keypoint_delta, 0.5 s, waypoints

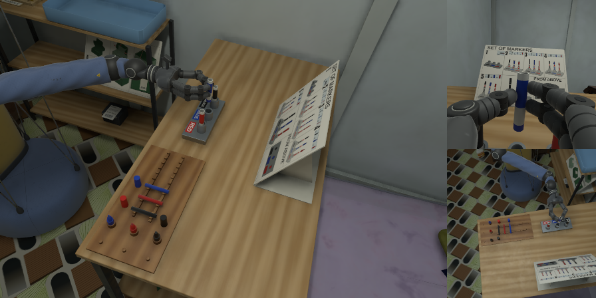R 2 723 895, 95 -2 -30, -30 0 -95, 12, tips 0 -18 176, 15 17 178, -15 16 178. Base. Camera 886, 6 76 65, 100 -8 0

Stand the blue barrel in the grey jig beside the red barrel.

R500530501496500487502500509t500509497i500493497m500493497 B500500500
